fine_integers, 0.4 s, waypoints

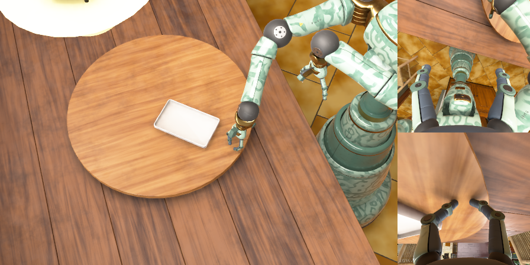R 541 -113 832, 34 4 -94, -12 99 0, 14, tips 0 -13 96, 0 13 96. L 358 -6 1184, 0 0 -100, 0 -100 0, 83, tips 0 50 96, 0 -49 97. Camera 973 507 2318, -21 -43 -88, -86 51 -4
54119,-11266,83201,-1609,27893,354,1434,0,-1269,9573,0,1255,9627,35810,-574,118369,-31402,-16,34,8320,0,4966,9636,0,-4932,9672

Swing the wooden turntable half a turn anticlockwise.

50650,-13361,82468,-1616,27916,334,125,0,-574,9344,0,142,9189,35821,-599,118334,-31405,-17,20,8320,0,4966,9636,0,-4932,9671
